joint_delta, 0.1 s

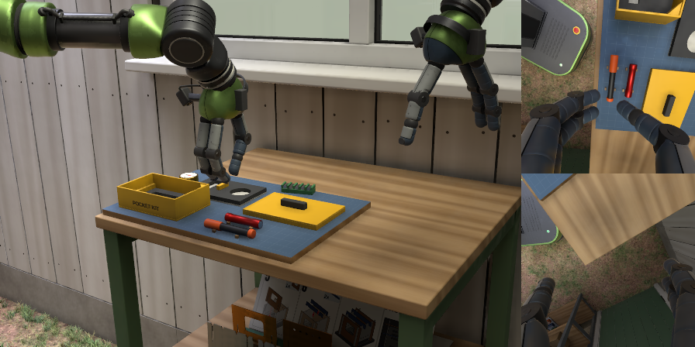R joints -3 49 27 2 -116 4, 646 -195 1020, 0 1 -100, 100 0 0, 126, tips 0 -75 146, 12 74 147, -12 74 147. L joints -30 -7 94 -36 -67 -115, 435 75 928, 0 1 -100, 90 44 0, 20, tips 0 19 145, 12 -18 147, -12 -18 147. Torso joints 840. Base. Camera 9 -821 1237, 46 84 -31, 87 -49 -4

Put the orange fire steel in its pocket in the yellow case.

R500505490499505499500 L501501498501501500501t500500500i500500500m500500500 B499502500
